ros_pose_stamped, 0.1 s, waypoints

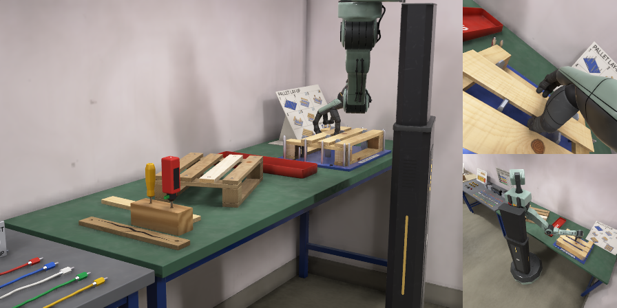R 313 -650 959, 0 0 -100, 96 -26 0, 67, tips 19 13 148, 31 99 150, 8 99 150, -13 49 78. Base. Camera -290 2297 1496, 33 -92 -21, -94 -34 0
pose: {position: {x: 0.3129, y: -0.6499, z: 0.9594}, orientation: {x: 0.795, y: 0.607, z: 0.001, w: 0.001}}
gripper: {position: 0.0665}
thumb: {thumb_x: 0.0192, thumb_y: 0.0132, thumb_z: 0.1485}
index: {index_x: 0.0310, index_y: 0.0988, index_z: 0.1500}
middle: {middle_x: 0.0080, middle_y: 0.0990, middle_z: 0.1500}
ring: {ring_x: -0.0133, ring_y: 0.0490, ring_z: 0.0781}
base: {forward: 0.0000, left: 0.0000, turn_left: 0.000}

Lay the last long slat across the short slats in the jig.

pose: {position: {x: 0.3150, y: -0.6448, z: 0.9709}, orientation: {x: 0.794, y: 0.607, z: -0.003, w: 0.001}}
gripper: {position: 0.0675}
thumb: {thumb_x: 0.0194, thumb_y: 0.0125, thumb_z: 0.1484}
index: {index_x: 0.0310, index_y: 0.0990, index_z: 0.1500}
middle: {middle_x: 0.0084, middle_y: 0.0998, middle_z: 0.1500}
ring: {ring_x: -0.0133, ring_y: 0.0491, ring_z: 0.0783}
base: {forward: 0.0005, left: 0.0000, turn_left: 0.000}
